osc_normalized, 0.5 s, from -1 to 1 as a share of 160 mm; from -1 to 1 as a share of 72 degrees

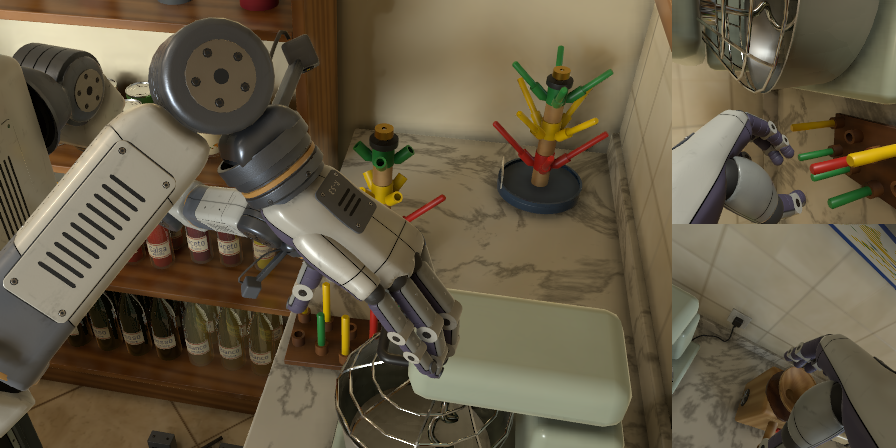R 619 -87 555, 0 0 -100, 100 0 0, 96, tips 15 -12 123, 21 106 124, 4 106 125, -13 107 122, -28 104 102. L 488 332 167, 20 63 -75, -94 35 4, 35, tips 15 -21 125, 23 -72 125, 6 -72 125, -10 -40 66, -21 -39 60. Base. Camera 740 -461 969, -28 72 -63, 93 36 -1

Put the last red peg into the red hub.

[0.000, 0.000, 0.000, 0.000, 0.000, 0.000, -1.00, 0.000, 0.000, 0.000, 0.000, 0.000, 0.000, 0.000, 0.000, 0.000, 0.000, 0.000, 0.000, 0.000, 0.000, 0.000, -0.017, -0.071, -0.039, -0.023, -0.017, 0.027, 0.27, 0.000, 0.000, 0.000, 0.000, 0.000, 0.000, 0.000, 0.000, 0.000, 0.000, 0.000, 0.000, 0.000, 0.000, 0.000, 0.000, 0.000, 0.000]
